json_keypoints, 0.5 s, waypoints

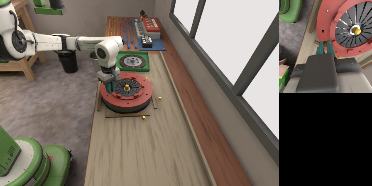R 619 153 153, 1 0 -100, 71 71 1, 13. Base. Camera 734 -451 696, 4 73 -68, 100 0 6
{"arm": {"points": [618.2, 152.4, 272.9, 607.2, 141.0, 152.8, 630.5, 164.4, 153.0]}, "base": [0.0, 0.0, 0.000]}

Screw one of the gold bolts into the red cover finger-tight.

{"arm": {"points": [595.1, 169.8, 256.5, 586.5, 159.0, 136.5, 604.4, 180.6, 136.6]}, "base": [-0.1, 0.1, 0.000]}
